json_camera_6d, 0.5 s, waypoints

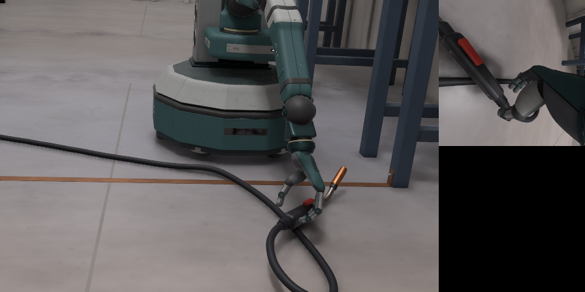R 174 152 1314, -53 84 9, 77 52 -35, 52, tips 15 13 124, 21 80 125, 4 81 125. Base. Camera 652, 6 -94 -33
{"arm": {"position": [0.174, 0.152, 1.314], "rotation": [0.348, 0.115, 0.930, 0.774, 0.525, -0.354], "gripper": 0.052, "thumb": [0.015, 0.013, 0.124], "index": [0.021, 0.080, 0.125], "middle": [0.004, 0.081, 0.125]}, "base": [0.000, 0.000, 0.000]}

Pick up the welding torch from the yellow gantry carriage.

{"arm": {"position": [0.163, 0.173, 1.317], "rotation": [0.366, 0.119, 0.923, 0.763, 0.528, -0.371], "gripper": 0.053, "thumb": [0.015, 0.013, 0.124], "index": [0.021, 0.080, 0.125], "middle": [0.004, 0.081, 0.125]}, "base": [0.000, 0.000, 0.000]}
